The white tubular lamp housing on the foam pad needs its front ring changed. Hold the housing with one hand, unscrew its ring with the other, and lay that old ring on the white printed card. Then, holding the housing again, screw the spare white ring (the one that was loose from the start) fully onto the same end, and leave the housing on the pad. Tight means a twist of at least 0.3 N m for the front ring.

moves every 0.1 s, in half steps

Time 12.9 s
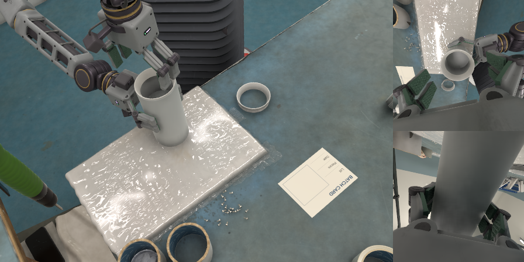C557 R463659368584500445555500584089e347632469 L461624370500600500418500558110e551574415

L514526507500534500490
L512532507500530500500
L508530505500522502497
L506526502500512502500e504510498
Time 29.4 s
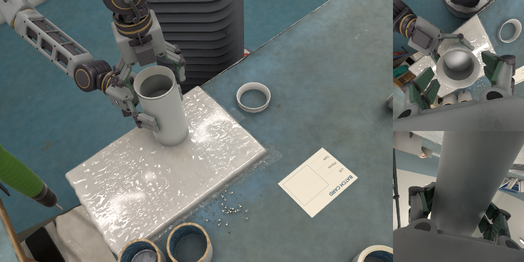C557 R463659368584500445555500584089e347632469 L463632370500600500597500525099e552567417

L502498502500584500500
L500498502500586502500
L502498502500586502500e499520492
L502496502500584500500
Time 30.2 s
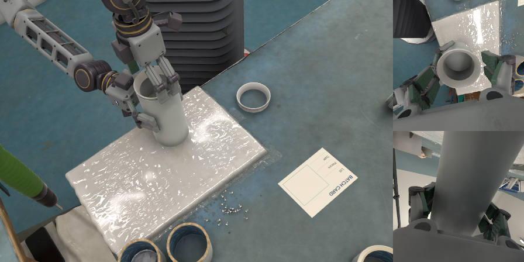C557 R463659368584500445555500584089e347632469 L463632370500600500556500417099e553573415

L502498502500586502500
L502496502500584502500
L502498502500584500500e494512496
L502496502498584500500
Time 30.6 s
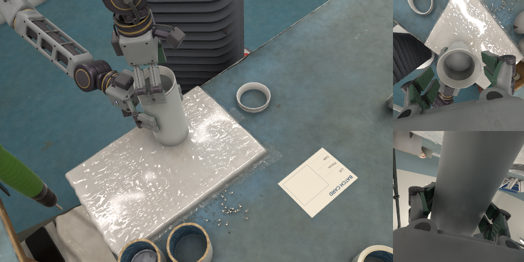C557 R463659368584500445555500584089e347632469 L463632370500600500498500400099e554576414

L502498504500586500500
L502498502500586500500e494512496
L500498502500584502500
L502496502500584502500
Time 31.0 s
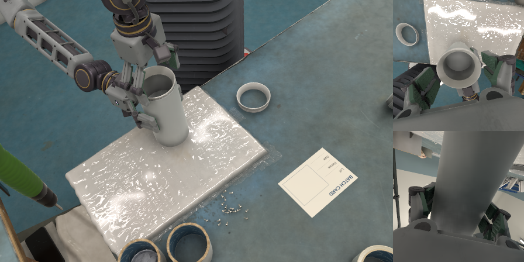C557 R463659368584500445555500584089e347632469 L463632370500600500440500420099e554578414

L502498502500584500500e494514496
L502498502500586500500
L502498504500586500500e496508498
L502498502500584500500
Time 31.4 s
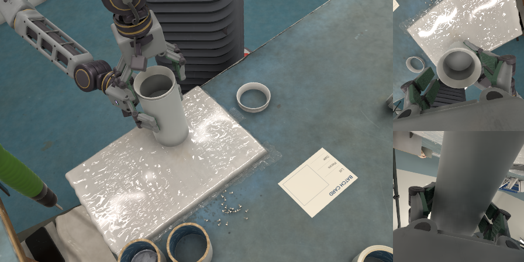C557 R463659368584500445555500584089e347632469 L463633370500600500405500469099e554580413

L500496502500584502500
L502498502500584502500e498510498
L502498502500586500500
L502496502500586500500
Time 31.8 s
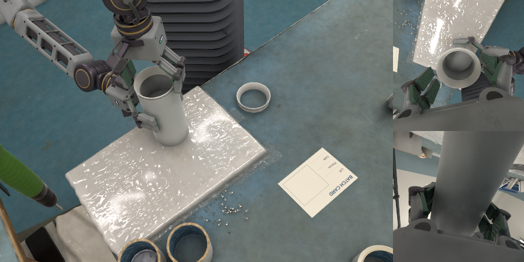C557 R463659368584500445555500584089e347632469 L463633370500600500402500522099e554581413

L502498502500584500500e496510498
L502498502500584502500
L502496504500570502500
L502496502500538500500
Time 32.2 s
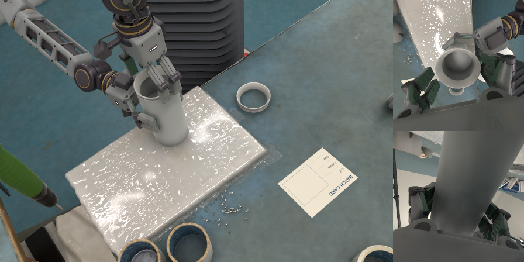C557 R463659368584500445555500584089e347632469 L463633370500600500433500574099e555583413

hold
hold
L502498504500498500481
hold
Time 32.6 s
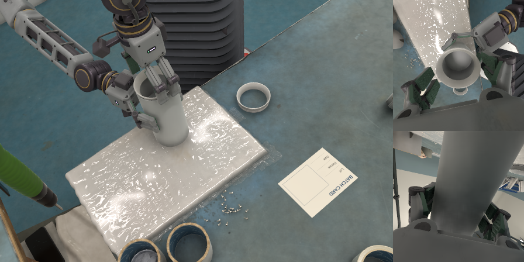C557 R463659368584500445555500584089e347632469 L463633370500600500440500580099e554584413

hold
hold
hold
hold
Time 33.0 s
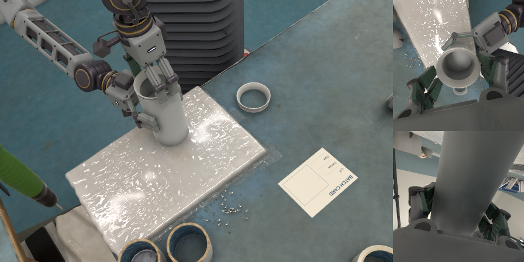C557 R463659368584500445555500584089e347632469 L463633370500600500440500580089e554584413

hold
hold
L500498502500486502500e496488502
L500498502500454500500
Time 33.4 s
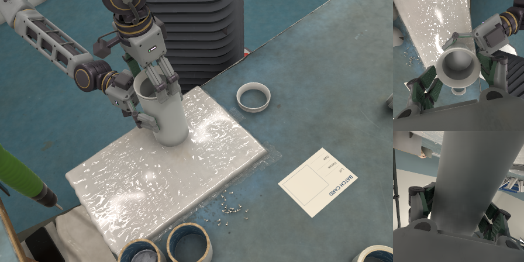C557 R463659368584500446554500584089e347632469 L463633370500600500437500578088e554582413

L502498502500426500500e494484502
L502498502500416500500
L502498502500416500500
L502498502498416500500e496492502
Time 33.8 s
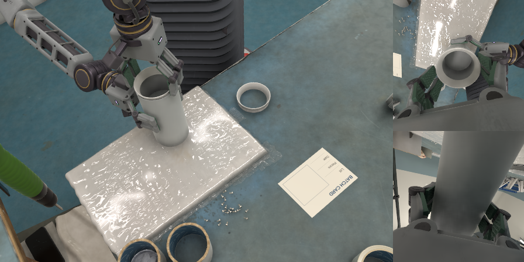C557 R463659368584500446554500584089e347632469 L463632370500600500403500525088e554580413

L502498502498414500500
L502496500500414500500
L502496500500416500500e494492502
L504496502500416498500
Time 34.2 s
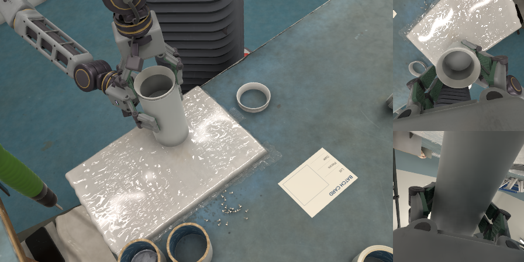C557 R463659368584500446554500584089e347632469 L463632370500600500404500472088e554578414

L504498502500416498500
L502496502500414500500e494490502
L502496502500414500500
L502496502500416498500
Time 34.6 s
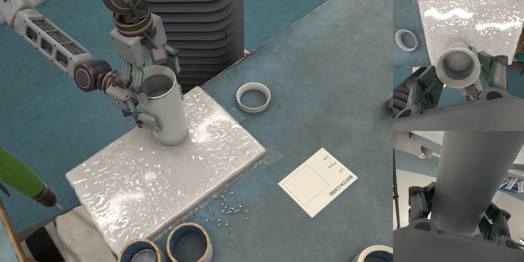C557 R463659368584500446554500584089e347632469 L463632370500600500444500417088e554575415

L502496502500416498500e492492501
L504496502500416500500
L504496502500414500500e494488504
L504498502500414500500
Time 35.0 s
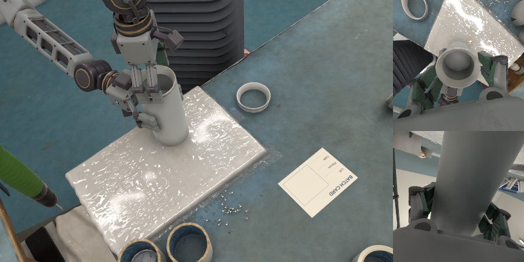C557 R463659368584500446554501584089e347632469 L463632370500600500494500400088e554573415

L504496502502416498500
L504496502502416498500e492492501
L504496504500414500500
L502496504500412500500e492484503
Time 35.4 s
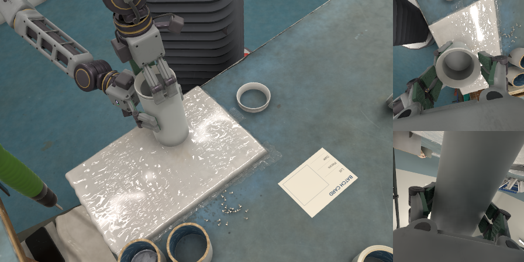C557 R463659368584500446554501584089e347632469 L463632370500600500559500419088e553571416

L502496504500412500500
L502496504500412500500
L502496504500412500500e490488503
L502496504500410500500
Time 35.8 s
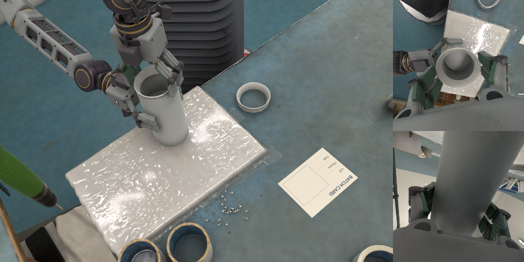C557 R463659368584500446554501584089e347632469 L463632370500600500595500470088e552567417

L502496504500410500500e488484505
L502496504500412500500
L502496504500412500500
L502496504500412500500e488486505
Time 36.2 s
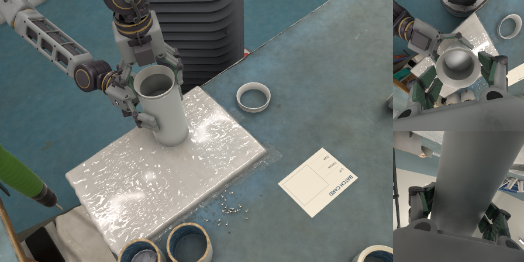C557 R463659368584500446554501584089e347632469 L463632370500600500594500534088e551564418

L502496504500412500500
L502496504500412500500e487482507
L502496504500412500500
L502496502500410500500
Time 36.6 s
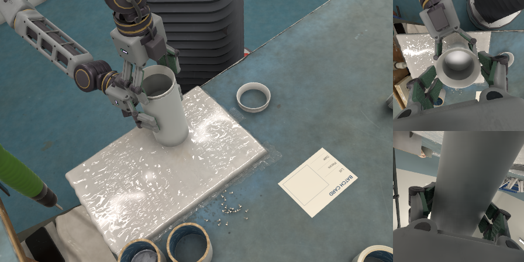C557 R463659368584500446554501584089e347632469 L463632370500600500556500583088e550560420

L502496502500410500500e485484507
L502496502500412500500
L502496502500414500500e483482509
L502496502500440500500
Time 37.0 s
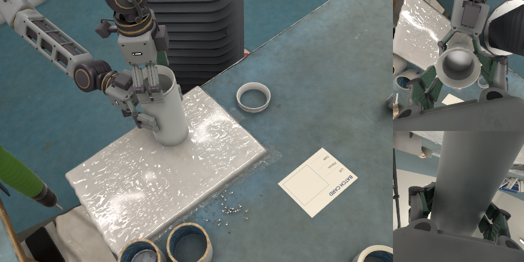C557 R463659368584500446554500584089e347632469 L463632370500600500497500600088e548556422

L502496502500474500500
hold
hold
L502496502500500500511
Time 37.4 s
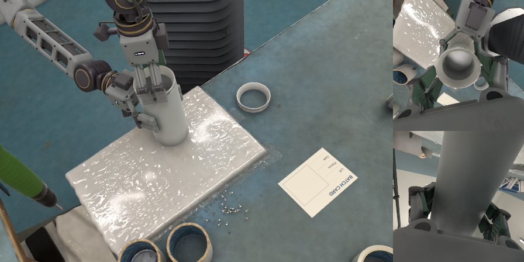C557 R463659368584500446554500584089e347632469 L463632370500600500492500600088e547555423

hold
hold
hold
L502496502500514500500
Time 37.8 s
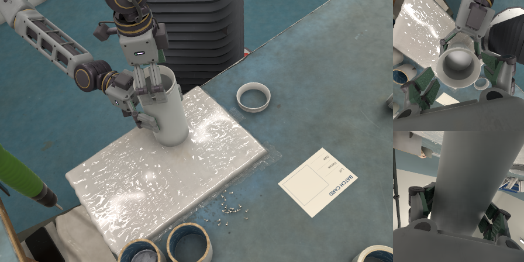C557 R463659368584500445555500584089e347632469 L463632370500600500493500600099e547555423

L502498504500546500500
L502498504500574500500e518550475
L502500504500588500500e527580464
L502500502500592502500e523586463
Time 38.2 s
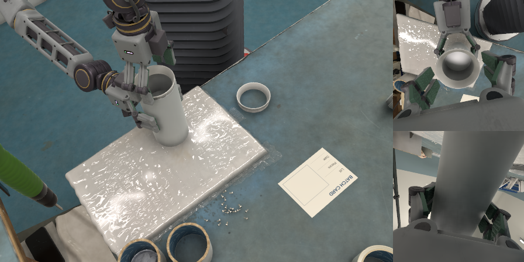C557 R463659368584500445555500584089e347632469 L463632370500600500544500590099e551563419

L504500500500590502500
L504498502500588500500
L500496504500586500500
L500496502500586500500
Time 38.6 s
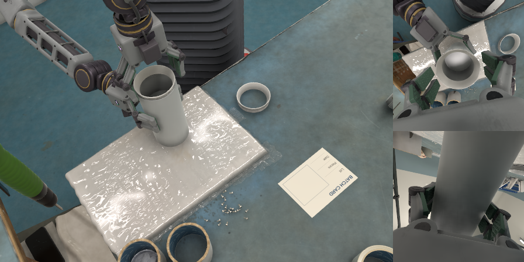C557 R463659368584500445555500584089e347632469 L463632370500600500589500546099e554572416

L502498502500584500500e496514496
L504500502500584500500
L502496502500584500500
L500496502500584502500e498514496
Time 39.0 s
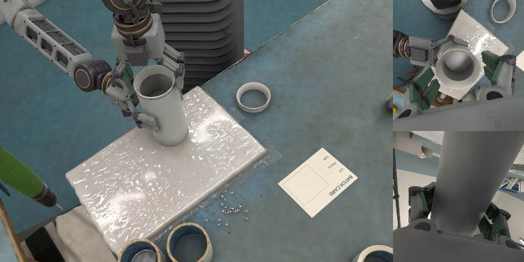C557 R463659368584500445555500584089e347632469 L463632370500600501599500486099e554575415

L500498502500584502500
L502498502500584500500
L502498502500584500500e494512496
L502498504500584500500
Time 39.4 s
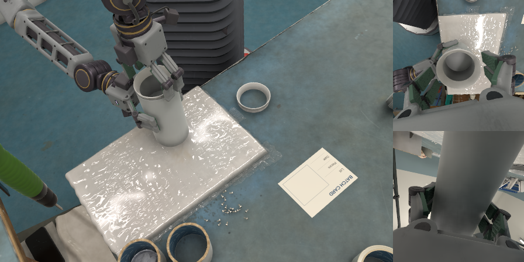C557 R463659368584500445555500584089e347632469 L463632370500600501573500432099e554577414

L502496502498584500500
L502498502500586502500e498510498
L502498502500586502500
L502498502500584500500
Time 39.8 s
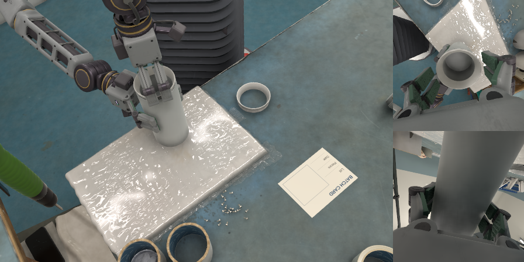C557 R463659368584500445555500584089e347632469 L463632370500600500521500402099e554579414

L502496504500584500500
L502498502500584500500e496510498
L502496502500584502500
L500498502500584500500
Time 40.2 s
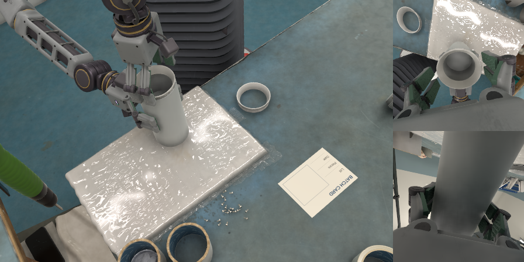C557 R463659368584500445555500584089e347632469 L463632370500600500468500405099e554581413

L502498502500584500500e494508498
L502498502500584500500
L502496502500584502500
L502498504500584502500e498508498
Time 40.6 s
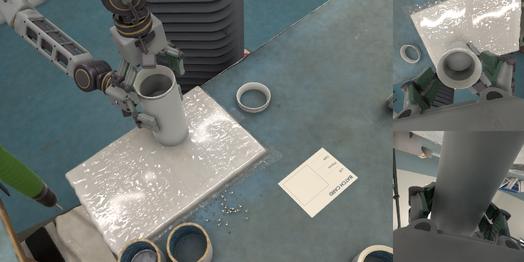C557 R463659368584500445555500584089e347632469 L463633370500600500415500447099e554583413

L502498502500584502500
L502496502498584500500
L502498502500584500500
L500498502500584500500e494510498
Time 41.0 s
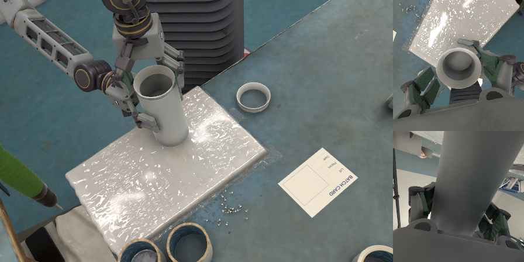C557 R463659368584500445555500584089e347632469 L463633370500600500400500505099e554584412

L502498502500584502500
L502496504500584502500e494504498
L502496502500584500500
L500496502500584500500
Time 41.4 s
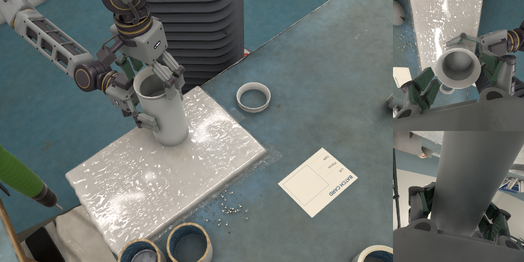C557 R463659368584500445555500584089e347632469 L463632370500600500421500561099e554585412

L502498502500572500500
L502498502500540500500e498502500
hold
hold
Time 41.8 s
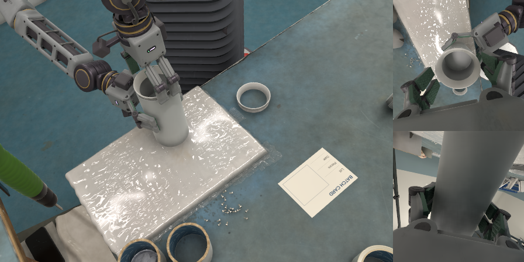C557 R463659368584500445555500584089e347632469 L463632370500600500439500579099e554586412

L502498502500500500480
L502498502
hold
hold
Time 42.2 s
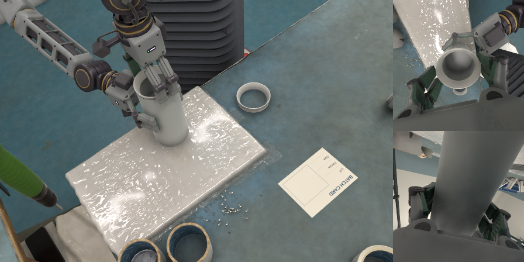C557 R463659368584500445555500584089e347632469 L463632370500600500439500579089e554586412

hold
hold
L502498502500488502500e500490502
L502498502500456500500
L502498502500428500500
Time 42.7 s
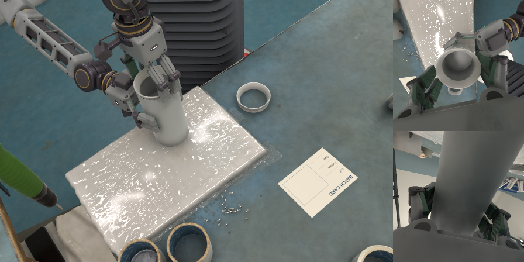C557 R463659368584500446554500584089e347632469 L463632370500600500424500566089e554584413

L502498502500416500500e494494500
L502498502500416500500
L502498502500416500500
L502498502500414500500e496490502
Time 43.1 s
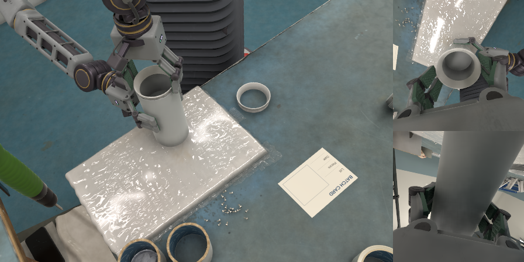C557 R463659368584500446554500584089e347632469 L463632370500600500401500511089e554583413

L502498502500414500500
L502498502500416498500
L502498502500416498500
L502498502500416500500e494494500
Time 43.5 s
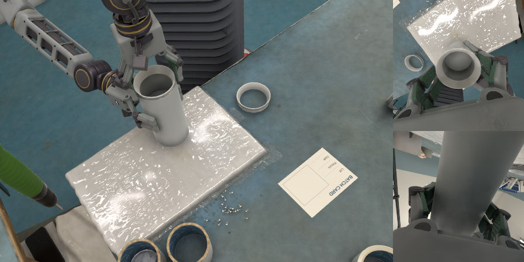C557 R463659368584500446554500584089e347632469 L463632370500600500409500458089e554581413

L504498502500414500500
L504498502500414498500
L502498502500416498500e492492501
L502498502500416498500
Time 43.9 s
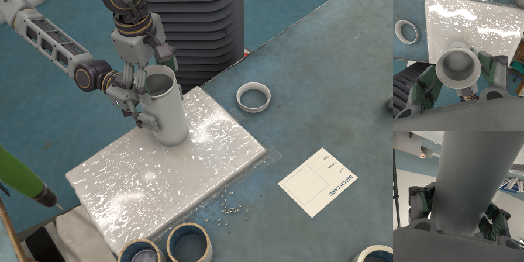C557 R463659368584500446554500584089e347632469 L463632370500600500450500414089e554579414

L502498502500416498500
L504498502500414498500e494492502
L504498502500414500500
L504498504500416500500
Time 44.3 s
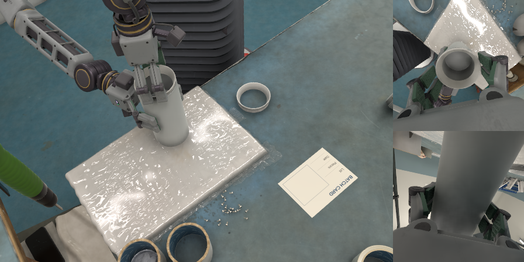C557 R463659368584500446554501584089e347632469 L463632370500600499516499401089e554577414

L502498504502416500500e492490501
L502498502502416500500
L502498504502416500500
L502496504500414500500
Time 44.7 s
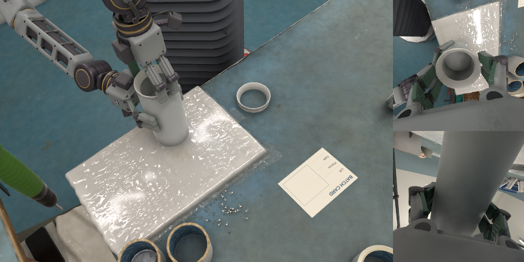C557 R463659368584500446554501584089e347632469 L463632370500600500570500428089e554575415

L502496504502414500500e492490501
L502496502502416500500
L502496504502416500500
L502496504500416500500e494490504
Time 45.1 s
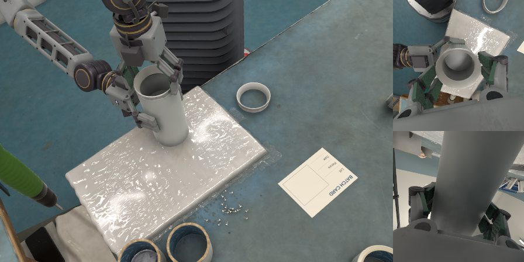C557 R463659368584500446554501584089e347632469 L463632370500600500598500481089e553572415

L502496504500414500500
L502496504500412500500
L502496504500412500500e492486503
L502496504500412500500
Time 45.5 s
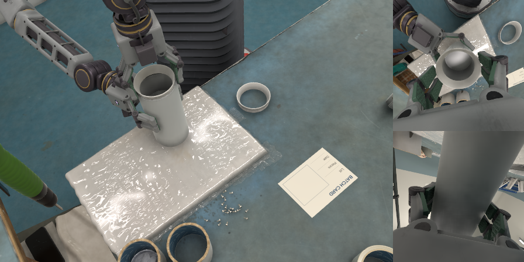C557 R463659368584500446554501584089e347632469 L463632370500600500590500543089e553569416

L502496504500410500500
L502496504500410500500e490488503
L502496502500412500500
L502496504500412500500e487480507
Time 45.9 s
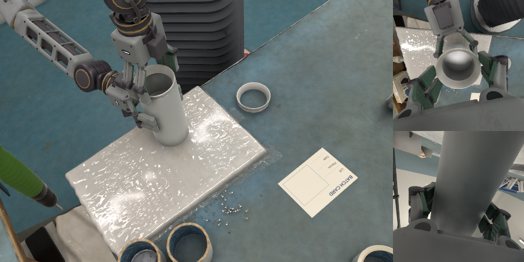C557 R463659368584500446554501584089e347632469 L463632370500600500547500588089e552566418

L502496502500412500500e481466513
L502496504500412500500e475452520
L502496502500428500500
L502496502500460500500
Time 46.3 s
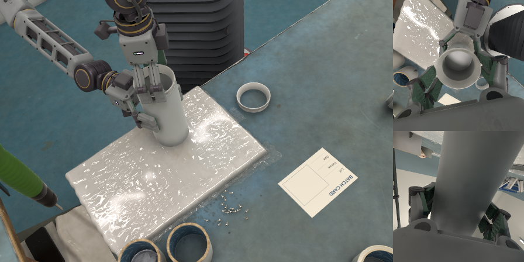C557 R463659368584500446554500584089e347632469 L463632370500600500493500600089e549558421

hold
hold
hold
L502496504500500500510
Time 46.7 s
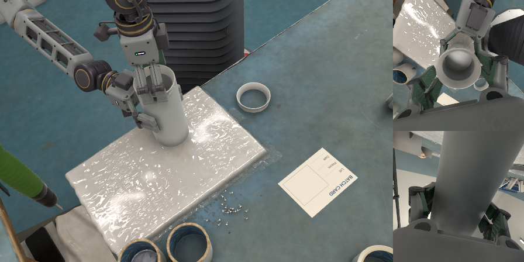C557 R463659368584500445555500584089e347632469 L463632370500600500491500600089e549558421

hold
hold
hold
L502498500500516500500
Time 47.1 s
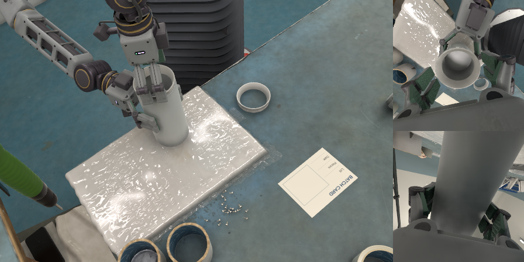C557 R463659368584500445555500584089e347632469 L463632370500600500492500600099e549558421

L500498502500550500500e503528486
L500498504500576500500e516558473
L504498502500586500500e518568471
L504498500500586500500
